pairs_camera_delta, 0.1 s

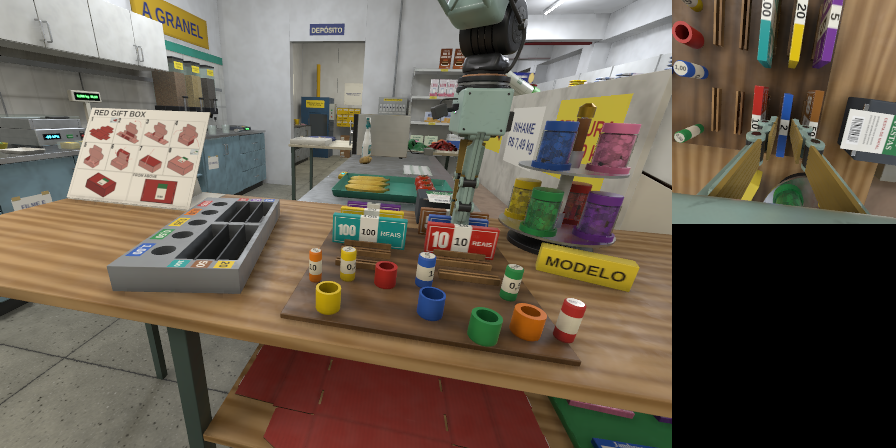R 265 -25 646, -3 94 35, 20 -33 92, 26. Camera 275, 4 -94 -34

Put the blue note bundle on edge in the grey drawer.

position x=+0 y=+0 z=+0 grip=-26
